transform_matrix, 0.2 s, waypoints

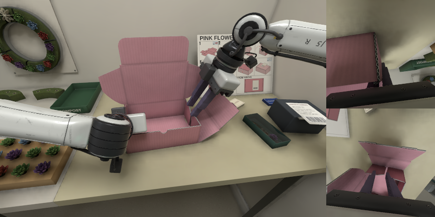R 508 -182 80, 20 30 -93, -98 3 -20, 37. L 541 49 39, 83 1 -56, -1 100 0, 9. Base. Head -10 37. Camera 154 -15 363, 79 -14 -60, -17 -98 0
right matrix: 0.028 -0.980 0.197 0.508 -0.953 0.034 0.303 -0.182 -0.303 -0.196 -0.932 0.080; gripper: 0.037
left matrix: -0.559 -0.012 0.829 0.541 -0.009 1.000 0.008 0.049 -0.829 -0.003 -0.559 0.039; gripper: 0.009
base: 0.000 0.000 0.000
head: -0.174 0.647

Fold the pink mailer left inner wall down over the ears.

right matrix: 0.022 -0.983 0.184 0.508 -0.957 0.032 0.287 -0.183 -0.288 -0.182 -0.940 0.066; gripper: 0.038
left matrix: -0.559 -0.012 0.829 0.546 -0.009 1.000 0.009 0.051 -0.829 -0.003 -0.559 0.036; gripper: 0.008
head: -0.172 0.648
